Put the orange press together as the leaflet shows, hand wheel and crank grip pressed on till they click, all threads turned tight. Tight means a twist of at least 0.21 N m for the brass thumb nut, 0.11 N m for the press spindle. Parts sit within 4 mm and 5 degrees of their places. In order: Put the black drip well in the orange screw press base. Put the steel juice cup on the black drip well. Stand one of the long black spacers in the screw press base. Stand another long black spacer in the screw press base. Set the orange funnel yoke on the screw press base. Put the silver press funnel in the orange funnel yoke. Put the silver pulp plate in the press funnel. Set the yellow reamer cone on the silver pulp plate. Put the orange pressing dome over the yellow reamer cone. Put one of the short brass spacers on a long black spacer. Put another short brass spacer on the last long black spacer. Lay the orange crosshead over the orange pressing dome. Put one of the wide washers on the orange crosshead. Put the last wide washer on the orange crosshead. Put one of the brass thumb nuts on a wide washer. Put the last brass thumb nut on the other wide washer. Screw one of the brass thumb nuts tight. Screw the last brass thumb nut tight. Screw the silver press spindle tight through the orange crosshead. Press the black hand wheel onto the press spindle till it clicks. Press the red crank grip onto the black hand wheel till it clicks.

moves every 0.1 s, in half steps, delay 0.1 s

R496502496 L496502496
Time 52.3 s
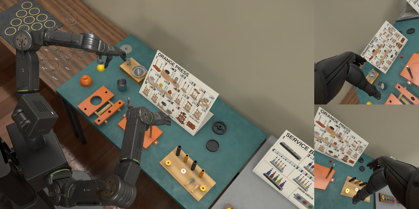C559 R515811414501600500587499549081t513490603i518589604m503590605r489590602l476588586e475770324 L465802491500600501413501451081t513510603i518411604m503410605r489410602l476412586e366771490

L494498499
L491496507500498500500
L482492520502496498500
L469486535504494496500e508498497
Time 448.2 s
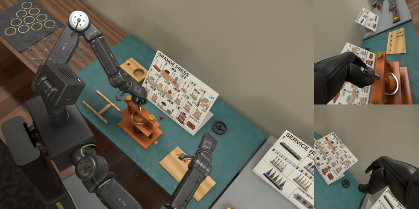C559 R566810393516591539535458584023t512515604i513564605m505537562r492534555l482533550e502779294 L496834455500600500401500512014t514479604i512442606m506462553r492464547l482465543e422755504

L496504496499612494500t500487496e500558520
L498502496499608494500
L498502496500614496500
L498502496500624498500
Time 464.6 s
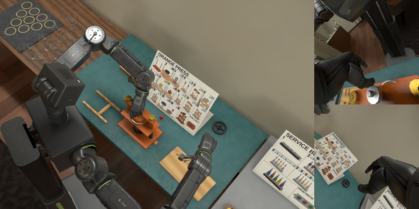C559 R566809393516590539535457584023t512515604i513564605m505537562r492534555l482533550e502779294 L490840445500600500538500593021t515481604i512432605m506464562r492466555l482468549e438773500

L501506532t501511500
L510504527t498511500
L516502521t496507500
L519502512t495505500
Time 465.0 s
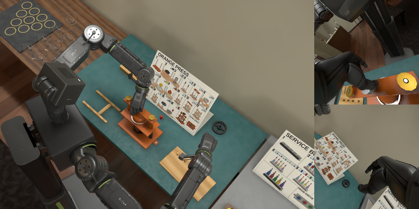C559 R566810394516591539535458584023t512515604i513564605m505537562r492534555l482533550e502779294 L491841450499600499537501593032t519492605i512432605m506464562r492466555l482468549e435774502

L521502506t495502500
L516502501t495500500
Lt495497500
Lt496496500
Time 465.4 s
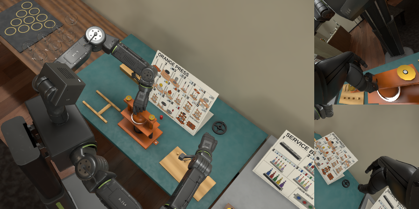C559 R566810393516591539535458584023t512515604i513564605m505537562r492534555l482533550e502779294 L494841451499600499538501593036t514496605i512432605m506464562r492466555l482468549e437775501

Lt497495500
Lt499495500
Lt499494500
L496500498t500493499
L501500494
L509500487t500492499e536514473
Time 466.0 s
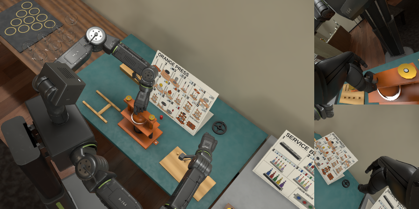C559 R566810393516591539535458584023t512515604i513564605m505537562r492534555l482533550e502779294 L495841451499600500537501593034t511494604i512432605m506464562r492466555l482468549e438775500

L510500479t500492500e541512468
L508500471
L499500468t500491500
L489502467t501490500
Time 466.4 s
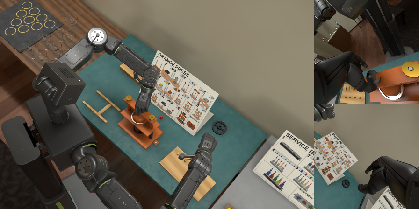C559 R566810394516591539535458584023t512515604i513564605m505537562r492534555l482533550e502779294 L497841450499600500537501593034t511494604i512432605m506464562r492466555l482468549e440775498

L479502470
L472502476t504491500
L467502485t506494500
L463502495t507496500
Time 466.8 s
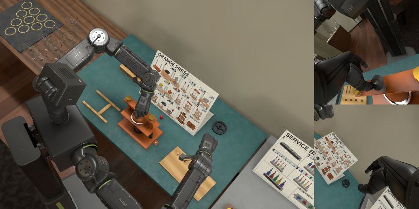C559 R567810393516591539535457584023t512515604i513564605m505537562r492534555l482533550e502779294 L496841445499600500538500593027t508487604i512432605m506464562r492466555l482468549e441774498

R490498501 L464502505t508500501
L465504515t508503501
L468504529t508507501
L471506541t506510501e491514509
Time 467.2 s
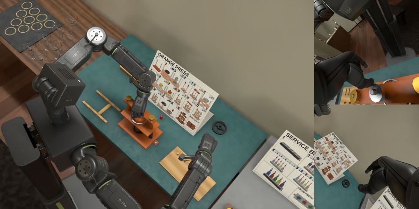C559 R566810393516590539535457584023t512515604i513564605m505537562r492534555l482533550e502779294 L491841444500600500538500593020t512480604i512432605m506464562r492466555l482468549e438774500

L490504547t503511501
L510504545t499510500
L529500532t496503500
L538500519t495500500
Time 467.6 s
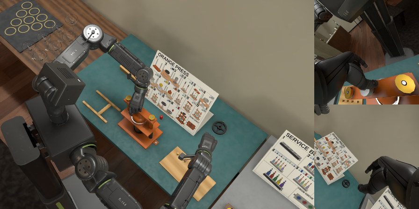C559 R566810394516591539535458584023t512515604i513564605m505537562r492534555l482533550e502779294 L489842451500600499537501593031t518491605i512432605m506464562r492466555l482468549e435774502

L533500513t496498500
L523502514
L509502511502500498500
hold
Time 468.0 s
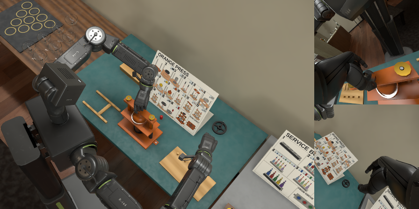C559 R566810393516591539535457584023t512515604i513564605m505537562r492534555l482533550e502779294 L495841454499600499538501593030t513490605i512432605m506464562r492466555l482468549e437776501

hold
hold
hold
hold
hold
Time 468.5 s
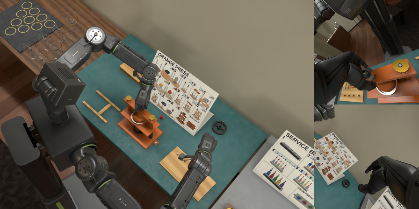C559 R566810393516591539535457584023t512515604i513564605m505537562r492534555l482533550e502779294 L496841454500600500538500593030t513490605i512432605m506464562r492466555l482468549e438776501

L494502503
hold
L494502503
hold
Lm499500500
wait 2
L494502501500494500500t500495500i500505500
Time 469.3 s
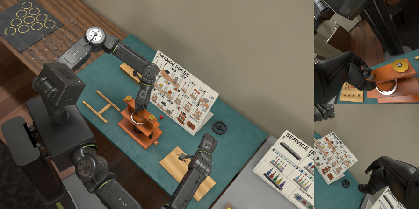C559 R566810393516591539535457584023t512515604i513564605m505537562r492534555l482533550e502779294 L496842455500600500538500593030t513490605i512432605m505464562r492466555l482468549e437776501

L496502500500486500500e517510488
L496502500500472500500t500499500i500501500
L496502500500456500500t500495499i500505500m501500500r500500499l500499500
L496502500500434500500t500489498i501511498m501500498r500500498l501499498
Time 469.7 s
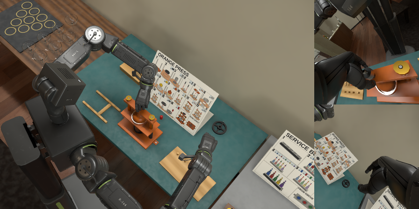C559 R566810393516591539535457584023t512515604i513564605m505537562r492534555l482533550e502779294 L496842455500600500530500595025t513487605i513435605m505464562r492466555l482468550e436775501

L494500501500414500500t501483497i502517497m500500497r500500497e469494519
L494500501500402500500t500503501i500497501m500500501r500501501l500500501
L496500502500394500500i499494501r500500502
L496500502500392498500t501507501i499493501
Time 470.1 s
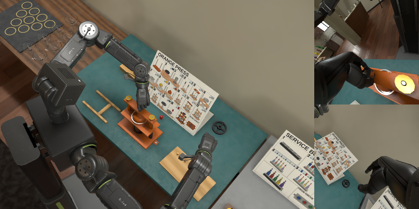C559 R566810393516591539535458584023t512515604i513564605m505537562r492534555l482533550e502779294 L496842455499600500487500599017t512481604i513440605m505464561r492466554l482467549e429772505

L496500500500392498500t500503500i499497500r500500501
L494500497500394498500i500500499e500432480
L493502489500400498500t500499500i500501500e530406449
L489504485498414500500e540424446
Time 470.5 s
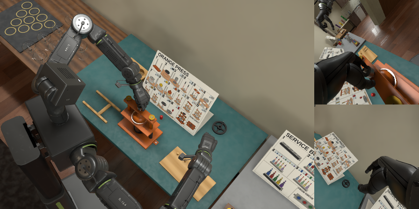C559 R566810393516591539535458584023t512515604i513564605m505537562r492534555l482533550e502779294 L496842456499600501436499577024t513486605i512436605m505464562r492466556l482467550e423761505

L483508483498432502500e549430436
L487504487498446502500i500501500e528490478
L489504491500452500500e506544522
L484508495498456500500e501566532
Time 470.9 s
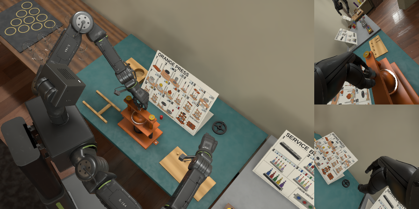C559 R567810393516590539535457584023t512515604i513564605m505537562r492534555l482533550e502779294 L497841455499600501412499548023t513485605i512436606m505464562r492466556l482467550e426748498

L488506499500446500500e505574530
L496502498502426498500e514574523
L498500498502408498500
L498500500502396498500
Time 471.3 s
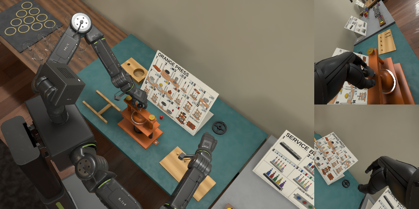C559 R566810394516591539535458584023t512515604i513564605m505537562r492534555l482533550e502779294 L495842455498600500402499520023t513485605i512436605m505464562r492466556l482467550e423759505

L498500500502392498500e566530474
L498500500502390498500e581512457
L496500498502404498500e578502451
L496500498502422498500e566496454
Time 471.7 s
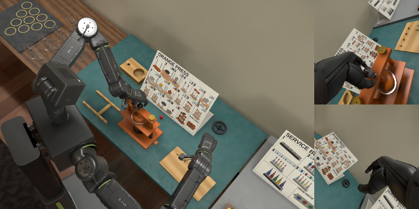C559 R566810393516591539535458584023t512515604i513564605m505537562r492534555l482533550e502780294 L496842455499600499406499465023t513485605i512436605m505464562r492466556l482467550e430764503

L496502498502448498500e549492462
hold
hold
hold
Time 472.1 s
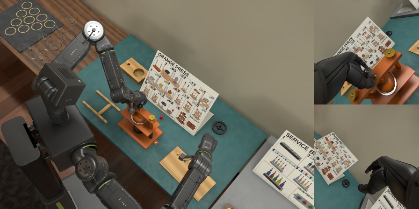C559 R566810393516591539535458584023t512515604i513564605m505537562r492534555l482533550e502779294 L496842455501600500420500440023t513485605i512436605m505464562r492466556l482467550e438762497

hold
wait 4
L494502497
hold
hold
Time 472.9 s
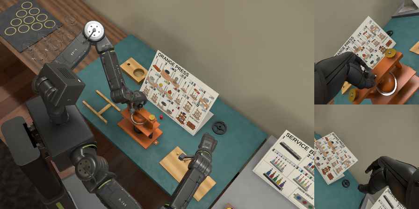C559 R566810393516591539535458584023t512515604i513564605m505537562r492534555l482533550e502779294 L496842455500600500421500439023t513485605i512436605m505464562r492466556l482467550e438761496

hold
Lt500499500i500501500
L496500496500500502500t500494500i500506500
L496500494e509498491
Lt500494500i500506500e509496491
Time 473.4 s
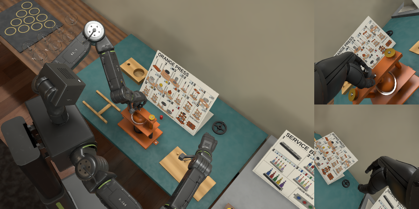C559 R566810393516591539535458584023t512515604i513564605m505537562r492534555l482533550e502779294 L496842455500600500420500439018t513482605i512439606m505464562r492466556l482467550e438761496

Lt500500499i500506500
Lt501492498i501508498r500500499
Lt502479494i503520493m500500498r500500498l501500498
Lt504468488i506530486m500500497r500500497
Lt504467486i506532485
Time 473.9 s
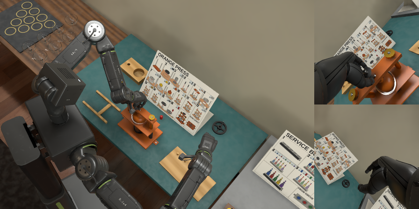C559 R566810393516591539535458584023t512515604i513564605m505537562r492534555l482533550e502779294 L496841455500600500421500439014t512480604i512443605m505464562r492466555l482467550e439759495

Lt504467486i506532485m500500497r500500498l500500498
Lm500500497r500500498
Lr500500498l500500498
L496500498500504500500m500500497r500500498l501499498
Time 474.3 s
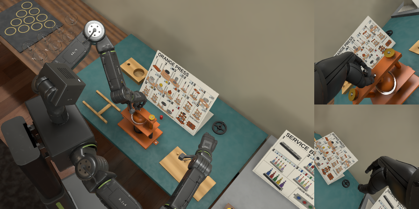C559 R566810393516591539535458584023t512515604i513564605m505537562r492534555l482533550e502779294 L496841455500600500420500439013t513478604i513443605m506463558r492466552l482467547e439759495

L496500498500508500500
L496500498500522500500m500500497r500500498l500500498
L496502496500532500500
L496502498500538500500
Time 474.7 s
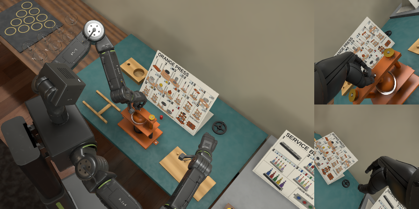C559 R566810393516591539535458584023t512515604i513564605m505537562r492534555l482533550e502779294 L496841455500600500418500442013t513479604i513443605m506463555r492466550l483466545e438759496

L496502496500536500500m500499499r499499499l500499499
L496502496500528500500
L496502496500520500500
L496500496500514500500t501467486r500499499l500499499
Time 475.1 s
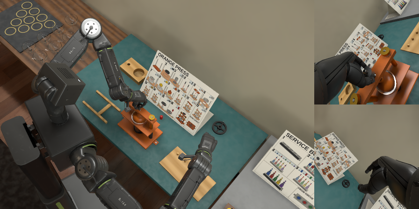C559 R566810393516591539535458584023t512515604i513564605m505537562r492534555l482533550e502779294 L496842455500600500409500458013t514478604i512443605m506463553r491466548l482466543e435760498

L496500498500500500500
hold
hold
hold
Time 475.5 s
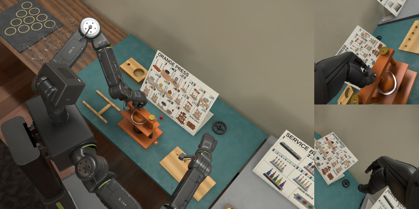C559 R566810393516591539535458584023t512515604i513564605m505537562r492534555l482533550e502779294 L496841455500600500408500461013t515479604i512443605m506463553r492465548l482465543e434760499

Lr500499499
hold
L496502498500502498500
L496502498500506498500
L496502498500514498500
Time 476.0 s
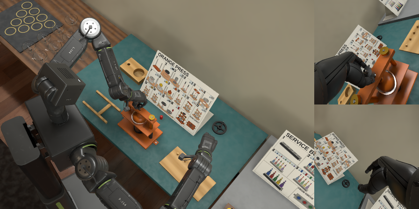C559 R566810393516591539535458584023t512515604i513564605m505537562r492534555l482533550e502779294 L496841455500600500408500461013t514479604i512443605m506463553r492464547l482465542e434760499

L496502498500520500500
L496502498500526500500
L496502498500528500500t500467485
L496502498500526500500
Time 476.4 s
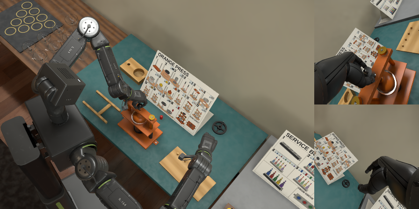C559 R566810393516591539535458584023t512515604i513564605m505537562r492534555l482533550e502779294 L496842455500600500405500470013t515479605i512443605m506463553r492464547l482465542e432760500

L496502498500520500500
L496502498500516500500
L496502498500512500500t498468486i506533484e502500500
L496502498500512500500
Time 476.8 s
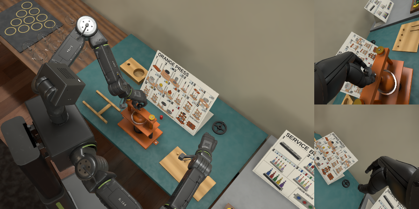C559 R566810393516591539535458584023t512515604i513564605m505537562r492534555l482533550e502779294 L496842455500600500402500480013t516478604i512443605m506463553r492464547l482465542e429760502

L496502498500510500500
L496502500500498500500
hold
hold
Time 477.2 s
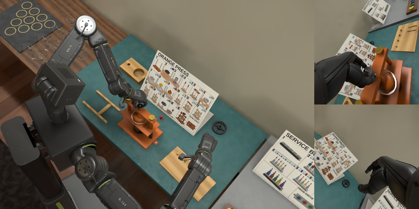C559 R566810393516591539535458584023t512515604i513564605m505537562r492534555l482533550e502779294 L496842455500600500401500483013t515479604i513443605m506463553r492464547l482465542e429760502

hold
hold
L496502498500506500500t497467486
L496502498500512500500
L496500498500512500500
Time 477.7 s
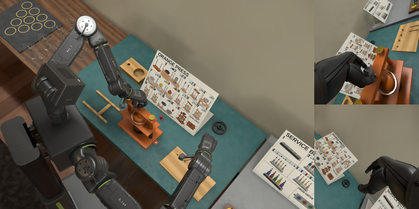C559 R566810393516591539535458584023t512515604i513564605m505537562r492534555l482533550e502779294 L496842455500600500402500482013t515479604i513443605m506463553r492464547l482465542e429760502

hold
hold
Lt496467486
L494502499500502500500
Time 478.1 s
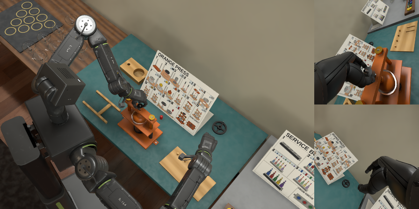C559 R566810393516591539535458584023t512515604i513564605m505537562r492534555l482533550e502779294 L496841455500600500401500486013t515479605i513443605m506463553r492464547l482465542e428760503

hold
hold
Lt496475491i504526490
L496502498500500500500t498491498i501509498
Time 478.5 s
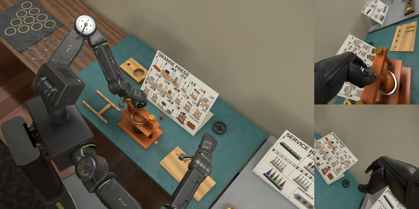C559 R566810393516591539535458584023t512515604i513564605m505537562r492534555l482533550e502779294 L496842455500600500401500486013t515479605i513443605m506463553r492464547l482465542e428760503

Lt500501500i499500500
L496502498t500501500i498499500
Lt500501500i499498500
Lt500501500i500498500
Lt500506499i500495499m500500501r500501501l500501501
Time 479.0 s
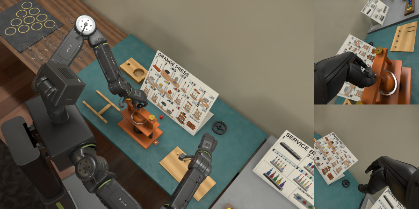C559 R566810393516591539535457584023t512515604i513564605m505537562r492534555l482533550e502779294 L496841455500600500401500486018t515482605i512441606m506463553r492464547l482465542e428760503

Lt498506499m500501505
Lt498503500i500497500m500501506r500500504l500501503
Lt498500500m500501506r500501503
Lm500500504r500501506l501501505
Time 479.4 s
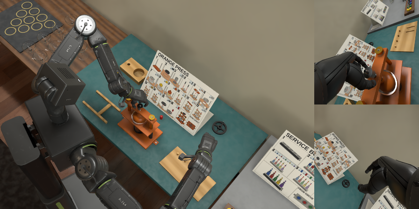C559 R566810393516591539535458584023t512515604i513564605m505537562r492534555l482533550e502779294 L496841455500600500401500486025t514487604i512436605m506464557r492465548l482466544e428760503

Lt499499500m500500503
Lt500499500r500500504l500501503
hold
Lr500500501l500500501
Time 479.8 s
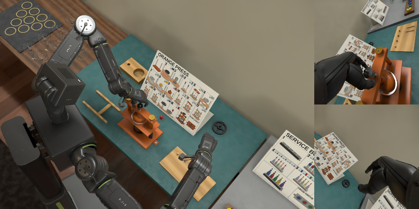C559 R566810393516591539535458584023t512515604i513564605m505537562r492534555l482533550e502779294 L496841455500600500401500486023t513486604i512436605m506464562r492466555l482467549e428760503

hold
L494500499
L494484499
L494464499
L494444504
L493434517
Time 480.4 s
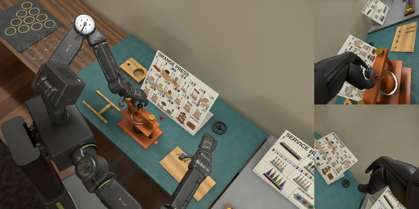C559 R566810393516591539535458584023t512515604i513564605m505537562r492534555l482533550e502779294 L496839455500600500401500486023t513485604i512436605m506464562r492466555l482467550e427758503

L492434551500502496500
L489440587499502494500e419504535
L486444618501504490500e400532547
L477450634501504488500e388550550
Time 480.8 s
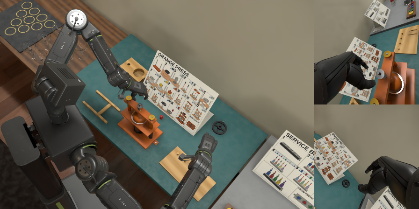C559 R566810393516590539535457584023t512515604i513564605m505537562r492534555l482533550e502779294 L496829461502600500401502487023t513485604i512436605m506464562r492466555l482467550e418753505

L462454638502508482500e375560543
L445460635502510476500e363574536
L441462636504512472500e366578524
L446464639503512468500e380570510
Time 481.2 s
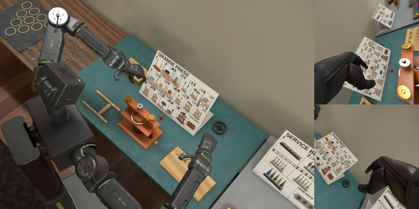C559 R566810393516591539535458584023t512515604i513564605m505537562r492534555l482533550e502779294 L492822482510599500401510491023t513485604i512436605m506464562r492466555l482467550e395762512

L456464644503512468500e412558500
L467464647501512468500e440550497
L470464643501512470500
L468466637501512470500
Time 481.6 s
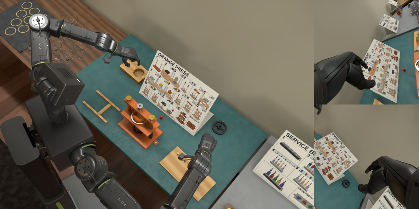C559 R566809393516591539535458584023t512515604i513564605m505537562r492534555l482533550e502779294 L486816503526596499404526498023t513485604i512436605m506464562r492466555l482467550e373773512

L468472615502510474500
L472476591502508478500
L479484556
hold
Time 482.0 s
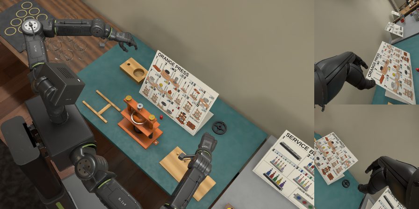C559 R566809394516591539535458584023t512515604i513564605m505537562r492534555l482533550e502779294 L483811522540592498408540503023t513485604i512436605m506464562r492466555l482467550e366779511

hold
hold
hold
hold
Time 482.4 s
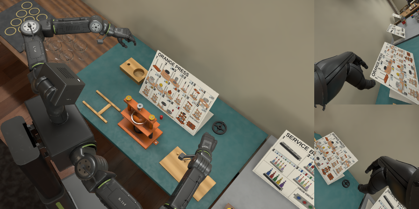C559 R566810393516591539535458584023t512515604i513564605m505537562r492534555l482533550e502779294 L482810526543590498410543504023t513485604i512436605m506464562r492466555l482467550e365780510

hold
hold
L497500494
hold
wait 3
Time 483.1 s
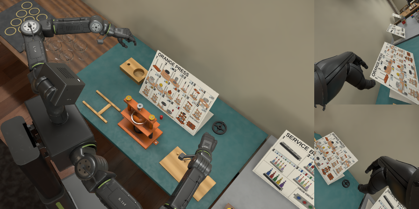C559 R566810394516591539535458584023t512515604i513564605m505537562r492534555l482533550e502779294 L482810526542590498410543504023t513485604i512436605m506464562r492466555l482467550e365780510

Rt500499501i500501501m500500501
Rt500494501i501507501m500500510
Rt500485501i503516501m499509527
Rt500479499i503519499m499533539
Rt500481498i505517498m500552531
Ri505510498m501543515
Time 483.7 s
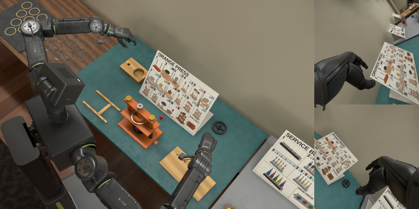C559 R566809393516591539535458584048t512501606i515579606m504546591r492534555l482533550e502779294 L482810526542590498410543504023t513485604i512436605m506464562r492466555l482467550e365780510

Rm502524502
hold
hold
B500499502
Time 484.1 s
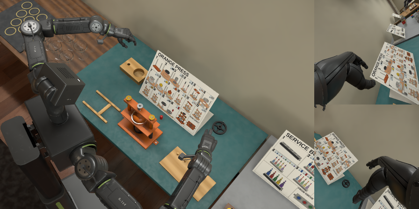C559 R566809394516591539535458584081t512490603i520589604m505589606r492534555l482533550e502779294 L482810526542590498410543504023t513485604i512436605m506464562r492466555l482467550e365780510

B500495508
B501490518
B501484528
B502479537
